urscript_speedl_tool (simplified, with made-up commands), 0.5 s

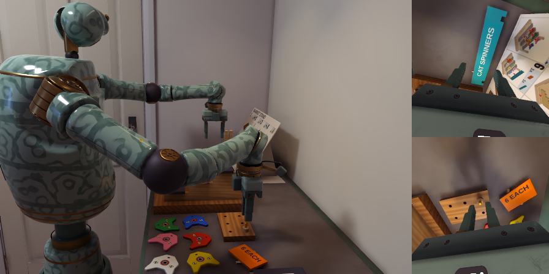R 124 424 811, 0 100 0, 10 0 -99, 23. L 46 352 1438, 0 100 0, 99 0 15, 63. Base. Camera 504, 0 24 97, 100 -2 0

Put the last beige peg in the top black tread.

right: speedl(in_tool([-0.002, 0.000, 0.058, 0.00, 0.00, 0.00]), a=5)
right: rq_move(201)
left: speedl(in_tool([0.000, 0.000, 0.000, 0.00, 0.00, 0.00]), a=5)
left: rq_move(108)
set_base([0.000, 0.000, 0.000])
